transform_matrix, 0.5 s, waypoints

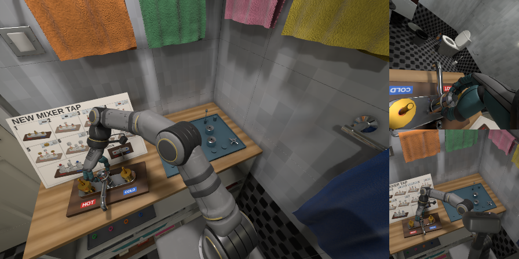R 436 296 107, 0 0 -100, -58 82 0, 33, tips 13 16 105, 20 62 105, 5 62 105. Base. Camera 14 123 622, 65 -32 -69, -45 -90 0
matrix: -0.816 -0.578 0.000 0.436 -0.578 0.816 0.000 0.296 0.000 0.001 -1.000 0.107; gripper: 0.033; thumb: 0.013 0.016 0.105; index: 0.020 0.062 0.105; middle: 0.005 0.062 0.105
base: 0.000 0.000 0.000

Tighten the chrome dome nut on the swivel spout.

matrix: -0.816 -0.578 -0.001 0.435 -0.578 0.816 -0.001 0.297 0.001 0.000 -1.000 0.107; thumb: 0.012 0.016 0.104; middle: 0.005 0.061 0.105
